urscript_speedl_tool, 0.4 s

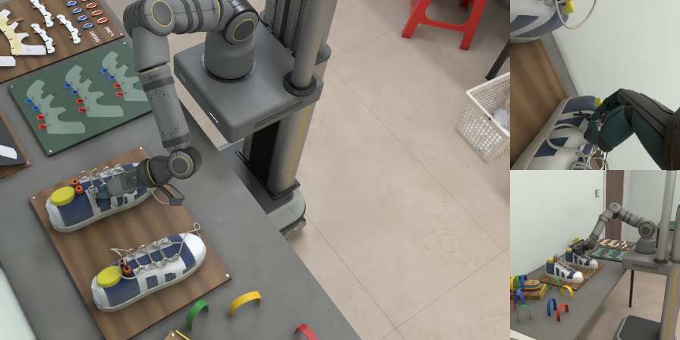R -229 1194 704, -51 82 26, -80 -34 -49, 0, tips 15 32 91, 16 45 92, 5 37 57. Base. Camera 2103, 8 83 55, 100 -9 0

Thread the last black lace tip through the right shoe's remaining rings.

speedl(in_tool([-0.035, 0.030, -0.065, 0.45, 0.36, 1.12]), a=5)
rq_move(255)
set_thumb([0.000, 0.000, 0.000])
set_index([0.000, 0.000, 0.000])
set_middle([0.000, 0.000, 0.000])
set_base([0.000, 0.000, 0.000])
